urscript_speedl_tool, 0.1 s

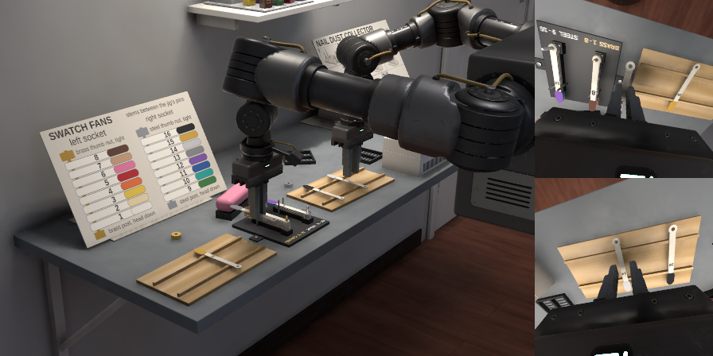R 204 690 1768, 0 100 0, -66 0 -75, 21. L -20 670 1481, 0 100 0, -63 0 -78, 9. Base. Camera 743, 0 37 93, 100 0 0

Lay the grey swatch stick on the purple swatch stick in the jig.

speedl(in_tool([0.000, 0.000, 0.000, 0.00, 0.00, 0.00]), a=5) # right
rq_move(206) # right
speedl(in_tool([-0.012, -0.226, 0.001, 0.00, 0.00, 0.00]), a=5) # left
rq_move(255) # left
set_base([0.000, 0.000, 0.00])
